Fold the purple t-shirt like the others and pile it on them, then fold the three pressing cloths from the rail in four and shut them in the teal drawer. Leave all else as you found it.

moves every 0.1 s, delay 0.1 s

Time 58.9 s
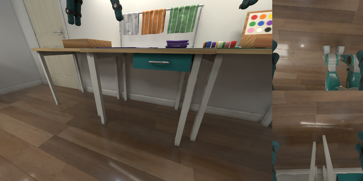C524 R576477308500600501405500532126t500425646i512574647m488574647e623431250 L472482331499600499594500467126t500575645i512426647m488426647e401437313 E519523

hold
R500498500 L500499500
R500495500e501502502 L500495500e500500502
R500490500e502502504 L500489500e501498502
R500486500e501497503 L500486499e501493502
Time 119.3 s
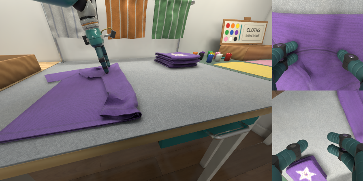C528 R525470324500600500401500517032t500475645i512524647m488524647e594435307 L467530358519598509526504403065t500542646i512459647m488459647e420470288 E485528

hold
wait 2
L500501500
L500502500
hold
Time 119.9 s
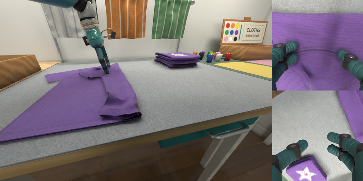C528 R525470324500600500401500517032t500475645i512524647m488524647e594435307 L467531358519598509526504403065t500542646i512459647m488459647e420471288 E485528

hold
hold
L500501500
L500502500
hold
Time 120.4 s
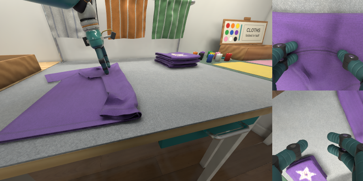C528 R525470324500600500401500517032t500475645i512524647m488524647e594435307 L467531358519598509526504403065t500542646i512459647m488459647e420471288 E485528

hold
L503500501
L505500501m500501499
L507500501
L507500502
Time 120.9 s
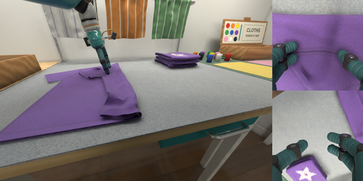C528 R525470324500600500401500517032t500475645i512524647m488524647e594435307 L468531358519598508526503403065t500542646i512459647m488459647e421471288 E485528

L508500503
L508501502
L508501502
L507500502
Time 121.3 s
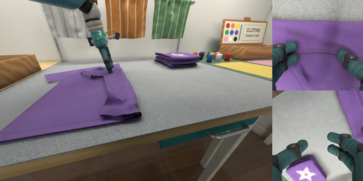C528 R525470324500600500401500517032t500475645i512524647m488524647e594435307 L471532359519598508526503403065t500542646i512459647m488460646e425471289 E485528

L507500502
L506500502
L504500501
hold
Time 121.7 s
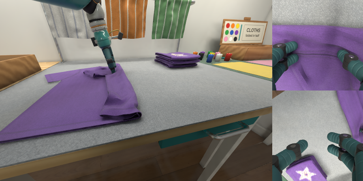C528 R525470324500600500401500517032t500475645i512524647m488524647e594435307 L474531360519598508526503403065t500542646i512459647m488460646e427471290 E485528

L500500500
hold
hold
L502500501
L505500501
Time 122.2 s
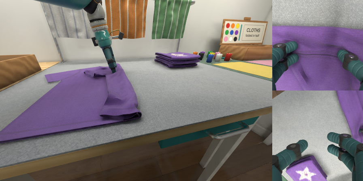C528 R525470324500600500401500517032t500475645i512524647m488524647e594435307 L474531360519598509526504403065t500542646i512459647m488460646e428471290 E485528

L507500502
L508500502
L508500502
L508501502
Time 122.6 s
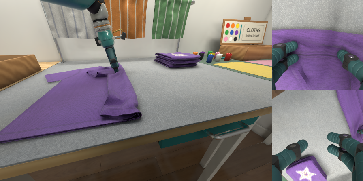C528 R525470324500600500401500517032t500475645i512524647m488524647e594435307 L478531361519598509526503403065t500542646i512459647m488460646e431471290 E485528

L507501502
L505500502
L503500501
hold
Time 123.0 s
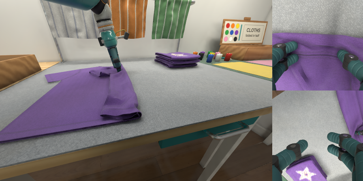C528 R525470324500600500401500517032t500475645i512524647m488524647e594435307 L480531362519598509526504403065t500542646i512459647m488460646e434471291 E485528

hold
L500491499t500496500i500504500m500504501
L499482498t500488500i500512500m500512501
L497475498t500488500m500512500
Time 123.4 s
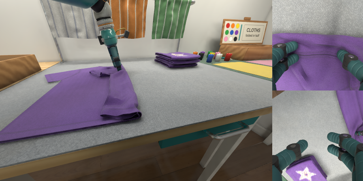C528 R525470324500600500401500517032t500475645i512524647m488524647e594435307 L480528361519598509526504403058t500538646i512463647m488463647e433469291 E485528

L495473497499500501500t500488500i500512500m500512500
L493470496498500503500t500494499i500505499m500505499
L490469494497500504500t500483495i500514497m500513497
L486468493497500504500t500496499i500503499m500503499
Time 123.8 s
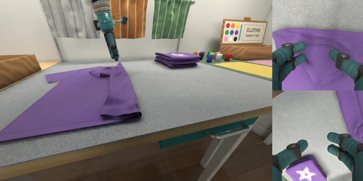C528 R525470324500600500401500517032t500475645i512524647m488524647e594435307 L477515359515599507526502403033t500525645i512475646m488475646e431461291 E485528

L484469493498500504500t500488497i500510498m500510498
L483473493498500503500t500506502i500497501m500497501
L483477492498500503500t500505502
L483479493498500503500m500495502
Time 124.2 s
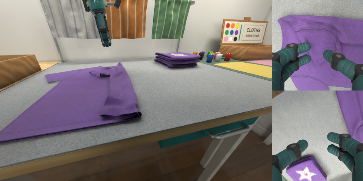C528 R525471324500600500401500517032t500475645i512524647m488524647e594435307 L469503356510599504526501403026t500522644i512478646m488479646e427454289 E485528

L485483494498500503500i500498501
L491490496
hold
hold
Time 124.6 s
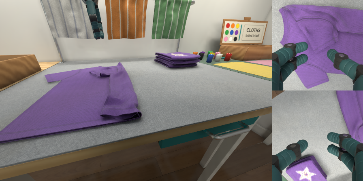C528 R525470324500600500401500517032t500475645i512524647m488524647e594435307 L465498354508600502526500403031t500525645i512476647m488476647e425452289 E485528

hold
R490503494500504500500t500499500i500501500m500501500 L492500498500498500500t500502500i500499500m500499500
R480507488500509500500 L483500496499497501500
R475509485500511500500 L478501495499496501500
R474509484500511500500 L480502495500495501500
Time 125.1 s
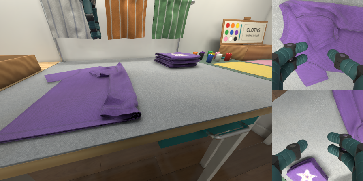C528 R519472321500600500403500526033t500474645i512525647m488525647e589435310 L460498353507600502529500404033t500526645i512475647m488475647e420452287 E485528

R473511483500511500500 L480501495500495501500
R471512483500512500500e476495507 L478501495499494501500
R469514482500513500500 L476503494499494501500
R467516480500515501500 L476504494499494501500
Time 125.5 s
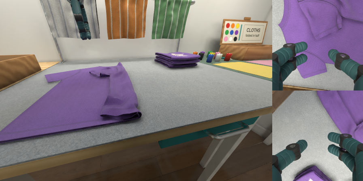C528 R507477313501600500409501542034t500474645i512525647m488525647e579433313 L451499351505600502537500407034t500526645i512475647m488475647e412452285 E485528

R465518479500516501500 L475504494499493501500
R464519479500516500500 L475504494499493501500
R463521478500517500500 L474506494499493502500
R463523478500518501500e461499502 L475507494499492502500
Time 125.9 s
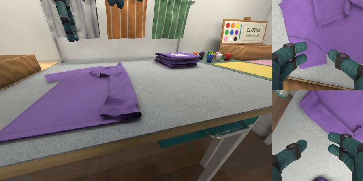C528 R492485304501600500422501562034t500474645i512525647m488525647e563434316 L440501348503600501546499411034t500526645i512475647m488475647e405453281 E485528

R463524479501518501500e460502501 L476507494499492502500
R463524479501517500500e459505500 L477507494500492502500
R464526479500517500500e459507498 L478509495500493501500
R465525480500516501500e463506496 L480509495499493501500
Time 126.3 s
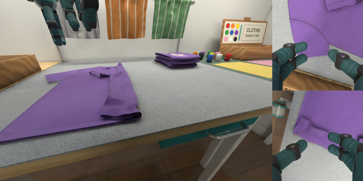C528 R475496295501600500441501581034t500474645i512525647m488525647e544436316 L430504346500600500556500417034t500526645i512475647m488475647e399454277 E485528

R468524481500514501500 L483510496499494501500
R471524483500511501500 L485513496500495500500
R473524485500510501500 L486516497500495500500
R475523486500509501500 L487518497500496500500
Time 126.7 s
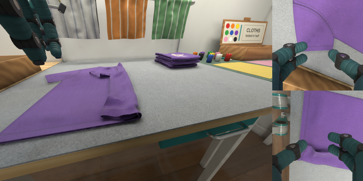C528 R462507287501600500458501591034t500474645i512525647m488525647e529440313 L422510344500600500563500423034t500526645i512475647m488475647e395457275 E485528

R477523487500508500500 L489519498500496500500
R479521488500507500500 L491518498500496500500
R481521489501507501500 L492517498500497500500
R484519491501507501500 L493515498500497500500
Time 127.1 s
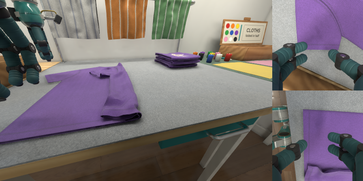C528 R452517281501600500469501595034t500474645i512525647m488525647e518446310 L418518343500600500568500426034t500526645i512475647m488475647e392461273 E485528

R490511494 L496510499
R496503498
hold
hold
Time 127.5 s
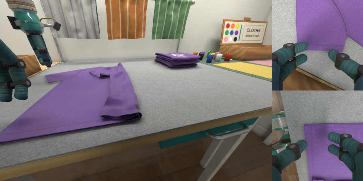C528 R448521279501600500474500597034t500474645i512525647m488525647e515448308 L416521343500600500569500428034t500526645i512475647m488475647e392462273 E485528

R500504500e500500500 L499504500
R500508500e499502500 L499508500
R500510500e499504500 L500512500e500503500
R500511501e498506500 L500513500
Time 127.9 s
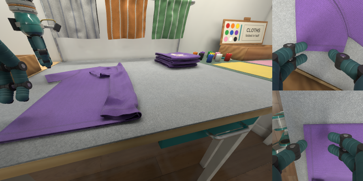C528 R448523279500600500474500597034t500474645i512525647m488525647e515448308 L416523343500600499569500428034t500526645i512475647m488475647e391463273 E485528

R500512501e500506501 L500513500
R500513501e500506501 L500515499
R500511500 L501512500
R500509500 L500510500
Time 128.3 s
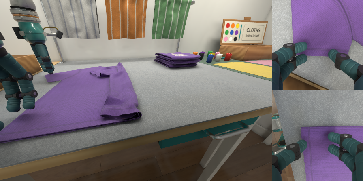C528 R448528280500600500474500597034t500474645i512525647m488525647e514451308 L416529342500600500569500428034t500526645i512475647m488475647e392465273 E485528

L500506500
hold
R500500500
hold
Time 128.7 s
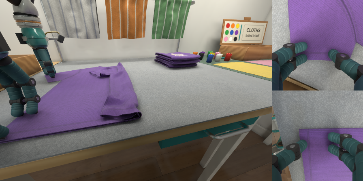C528 R448530280500600500474500597034t500474645i512525647m488525647e514452308 L416531342500600499569500428034t500526645i512475647m488475647e392466273 E485528

hold
R500501500
R500502500 L500501500
hold
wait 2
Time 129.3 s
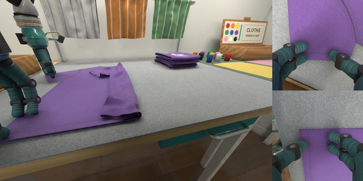C528 R448531280500600500474500597034t500474645i512525647m488525647e514452309 L416531342500600500569500428034t500526645i512475647m488475647e392466273 E485528

R500501500 L500501500
R500502500 L500502500
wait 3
R500501500 L500501500
R500502500 L500502500
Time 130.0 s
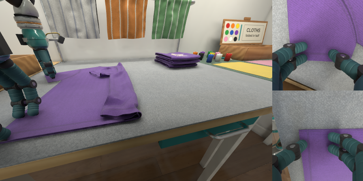C528 R448531280500600500474500597034t500474645i512525647m488525647e514452309 L416532342500600500569500428034t500526645i512475647m488475647e392467273 E485528

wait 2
L500502500
L500503501
hold
Ri500501499 L500502500
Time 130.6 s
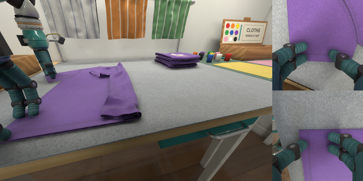C528 R448531280500600500474500597034t500474645i512525646m488525647e514452309 L416532343500600500569500428034t500527645i512475646m488475647e392467273 E485528

Lt500499500i500499500
hold
Rt500504500i500496500m500495499 Lt500496500i500504500m500504500
R500501501m500495500 L499502501t500495500m500505500
R499501502t500505500m500495500
Rt500505500i500496500m500495500 L499502501t500495500i500505500m500505500
Rt500505500i500496500m500495500 L499502501t500495500i500505500m500505500
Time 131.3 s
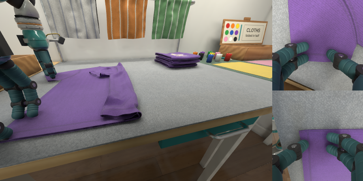C528 R448531280500600500474500597027t500477645i512522646m488521647e514453309 L416532343500600500569500428027t500523645i512478646m488478647e392467273 E485528

R500501501t500505500i500496500m500495500 L498502502t500495500i500505500m500505500
R500501502t500505500i500496500m500495500 Lt500495500i500505500m500505500
Rt500505500i500496500m500495500 L498502501t500495500i500505500m500505500
R500501502t500505500i500496501m500494500 L498502501t500494500i500505500m500505500
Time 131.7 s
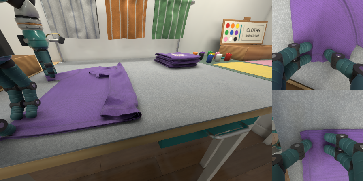C528 R448531280500600500474500597017t500482646i512517646m488516647e514453309 L415532344500600500569500428018t500519646i512483647m488483647e392467273 E485528

Rt500505500i500496501m500494500 L498503502t500494500i500505500m500505500
R499502502t500505500i500495500m500494500 L498503502t500493499i500505500m500505500
Rt500505500i500494500m500494500 L497503502t500498499i500505500m500505500
R500502501t500506500i500494500m500493500 Li500506500m500506500
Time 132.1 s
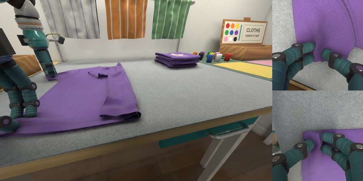C528 R448531281500600500474500597008t500487646i512513647m488511647e514453309 L415532344500600500569500428009t500514646i512488647m488488647e393467274 E485528

Ri500494499m500493499 Li500506500m500506500
R500502500t500506499i500493499m500492499 Li500506500m500506500
Rt500506500i500493500m500492499 Li500506500m500506500
Rt500502500i500494500m500497499 Li500506500m500506500
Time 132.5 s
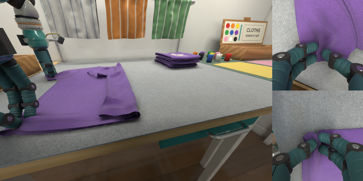C528 R448531281500600501474500597000t500491646i512508647m488507648e514453309 L414532345500600500569500428004t500515646i512494647m488493647e393467274 E485528

Rt500501499i500493499 Li500506500m500506500
Rt500510495i500492496m500491496 Lt500488495i500509495m500509495
Rt500520490i500484492m500483493 Lt500477490i500516491m500516491
Rt500529483i500477487m500477488 Lt500471484i500520487m500520487
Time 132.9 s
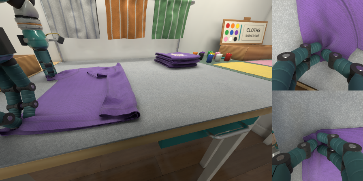C528 R448531281500600501474500597000t500492646i512506648m488505647e514453309 L414532344500600500569500428000t500512645i512500646m488499646e393467274 E485528

Rt500530481i500476487m500475486 Lt500474485i500518489m500519489
Ri500477487
hold
Rm500477487
Lt500477487
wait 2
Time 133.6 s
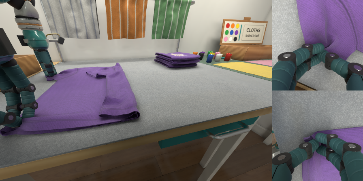C528 R448531281500600500474500597000t500494646i512505647m488504647e514453309 L414533344500600500569500428000t500508643i512502645m488501645e393467274 E485528

hold
Li500519489m500511494
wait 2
R502500500499500503500 L501496501500501502500i500520488m500511493
R503497501498500506500 L502490501500502503500
